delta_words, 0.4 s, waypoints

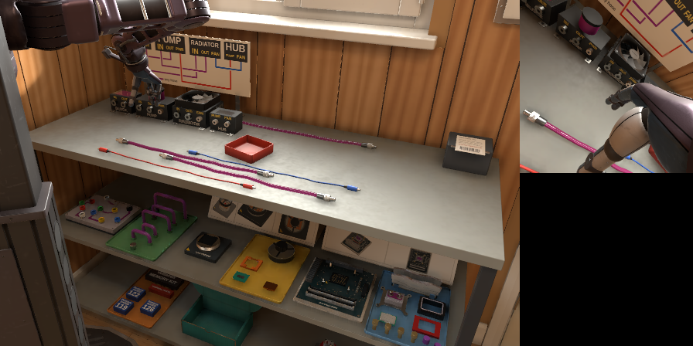R -339 448 1260, -13 97 -22, 48 26 84, 81, tips 13 -11 103, 20 89 104, 5 90 105, -9 34 56, -18 33 50. Base. Camera 592, 1 48 88, 100 -2 0

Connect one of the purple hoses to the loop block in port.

R right 1 tipaway 0t500500500m500500500r500500500l500500500 B506519529
